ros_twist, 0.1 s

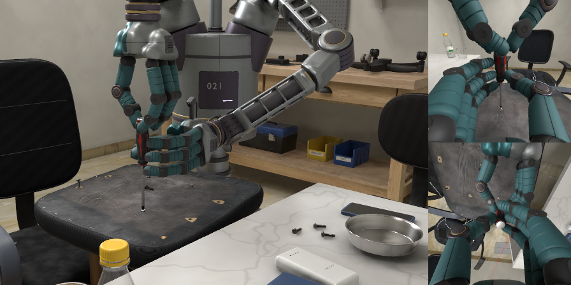R 825 -241 205, 1 0 -100, 54 84 1, 21, tips 0 -23 231, 37 7 232, 0 26 235, -37 17 235. L 827 -237 114, 75 -66 -1, -66 -75 0, 18, tips 0 26 232, 37 -26 234, 0 -20 234, -37 -15 235. Camera 2074 -178 461, -97 8 -25, 8 100 1

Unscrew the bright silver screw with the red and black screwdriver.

right_twist: {linear: {x: -0.003, y: -0.023, z: 0.009}, angular: {x: -0.01, y: -0.03, z: 1.91}}
right_gripper: {position: 0.006}
right_thumb: {thumb_x: 0.000, thumb_y: 0.000, thumb_z: 0.000}
right_index: {index_x: 0.000, index_y: 0.000, index_z: 0.000}
right_middle: {middle_x: 0.000, middle_y: 0.000, middle_z: 0.000}
right_ring: {ring_x: 0.000, ring_y: 0.000, ring_z: 0.000}
left_twist: {linear: {x: 0.000, y: 0.000, z: 0.000}, angular: {x: 0.00, y: 0.00, z: 0.00}}
left_gripper: {position: 0.003}
left_thumb: {thumb_x: 0.000, thumb_y: 0.000, thumb_z: 0.000}
left_index: {index_x: 0.000, index_y: 0.000, index_z: 0.000}
left_middle: {middle_x: 0.000, middle_y: 0.000, middle_z: 0.000}
left_ring: {ring_x: 0.000, ring_y: 0.000, ring_z: 0.000}
